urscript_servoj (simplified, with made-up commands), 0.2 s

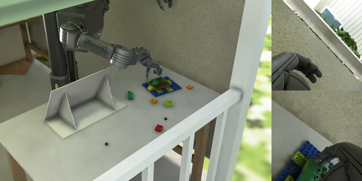R joints 80 17 -111 103 38 -47 66, 455 72 73, 1 0 -100, 71 70 1, 69, tips 13 -2 104, 20 80 105, 5 80 105, -8 34 54, -18 33 48. L joints 43 108 -31 128 84 -28 27, 468 339 415, 48 -13 -87, -83 23 -50, 37, tips 12 -15 104, 20 -65 105, 5 -64 105, -8 -34 55, -18 -32 50. Torso joints 763. Base. Camera 806 -1604 1077, -22 81 -55, 96 27 0
right: servoj([1.3989, 0.3008, -1.9413, 1.7970, 0.6612, -0.8281, 1.1477])
right: rq_move(35)
right: set_thumb([0.013, -0.002, 0.104])
right: set_index([0.020, 0.080, 0.105])
right: set_middle([0.005, 0.080, 0.105])
right: set_ring([-0.008, 0.034, 0.054])
right: set_little([-0.018, 0.033, 0.048])
left: servoj([0.7535, 1.8843, -0.5399, 2.2403, 1.4575, -0.4892, 0.4738])
left: rq_move(137)
left: set_thumb([0.012, -0.015, 0.104])
left: set_index([0.020, -0.065, 0.105])
left: set_middle([0.005, -0.064, 0.105])
left: set_ring([-0.008, -0.034, 0.055])
left: set_little([-0.018, -0.032, 0.050])
set_torso([0.763])
set_base([0.000, 0.000, 0.0000])

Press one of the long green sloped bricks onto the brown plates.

right: servoj([1.3797, 0.2998, -1.9455, 1.7809, 0.6460, -0.8162, 1.1473])
right: rq_move(34)
right: set_middle([0.005, 0.081, 0.105])
right: set_ring([-0.008, 0.035, 0.054])
right: set_little([-0.018, 0.033, 0.050])
left: servoj([0.7537, 1.8850, -0.5404, 2.2413, 1.4561, -0.4888, 0.4755])
left: rq_move(136)
left: set_thumb([0.013, -0.014, 0.104])
set_base([0.000, 0.000, 0.0005])
